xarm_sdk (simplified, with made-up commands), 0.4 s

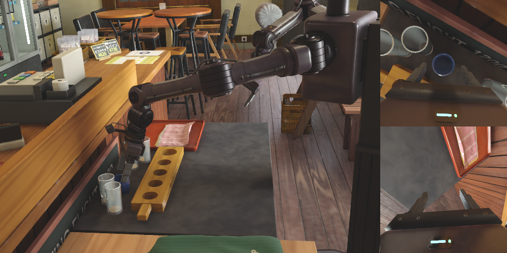R 497 -145 155, 50 1 -87, 87 3 50, 80. L 593 521 68, 25 28 -93, 75 -66 0, 86. Base. Camera -366 1539 744, 52 -78 -35, -84 -54 -5
right.set_servo_cartesian([496.9, -145.4, 155.2, 150.1, 0.3, 92.1])
right.set_gripper_position(622)
left.set_servo_cartesian([593.5, 521.2, 68.1, 179.8, -22.1, 48.4])
left.set_gripper_position(665)
base.move(0.0, 0.0, 0.0)

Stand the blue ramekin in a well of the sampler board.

right.set_servo_cartesian([497.4, -145.2, 154.9, 150.0, 0.2, 92.1])
left.set_servo_cartesian([598.9, 528.2, 44.7, 179.8, -22.0, 48.4])
